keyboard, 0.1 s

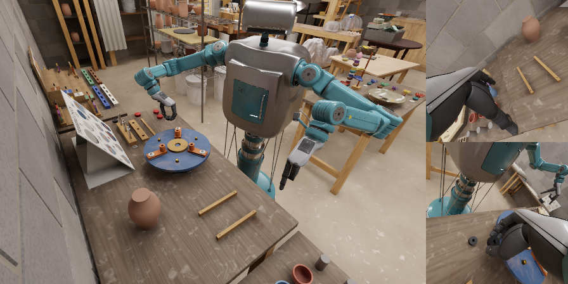R -207 579 954, -1 100 1, 92 1 -39, 22, tips 15 26 124, 24 62 126, 7 64 125. L 262 494 474, 0 100 1, 65 0 76, 72, tips 15 12 123, 16 -106 124, 6 -44 74. Base. Camera 706, 2 61 79, 100 -3 0

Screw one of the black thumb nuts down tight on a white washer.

R> d13 r7 s14 x15 L> x1
